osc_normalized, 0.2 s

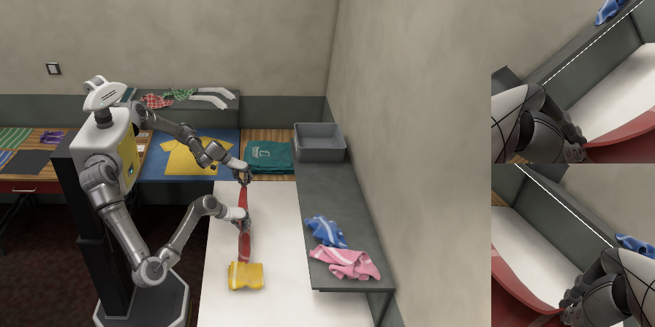R 603 -128 252, 21 4 -98, 95 21 21, 0, tips 17 42 135, 26 54 136, 7 56 136, -11 52 132. L 609 147 273, 21 -3 -98, -96 16 -22, 0, tips 17 -41 135, 25 -53 136, 7 -60 136, -11 -51 131. Base. Camera 629 -1286 1485, -1 80 -61, 100 1 0

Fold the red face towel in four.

[0.001, -0.003, -0.015, 0.009, -0.032, -0.006, 1.00, 0.000, 0.000, 0.000, 0.000, 0.000, 0.000, 0.000, 0.000, 0.000, 0.000, 0.000, 0.000, 0.057, 0.002, -0.014, -0.008, -0.021, 0.000, 1.00, 0.000, 0.000, 0.000, 0.000, 0.000, 0.000, 0.000, 0.000, 0.000, 0.000, 0.000, 0.000, 0.000, 0.000, 0.000]
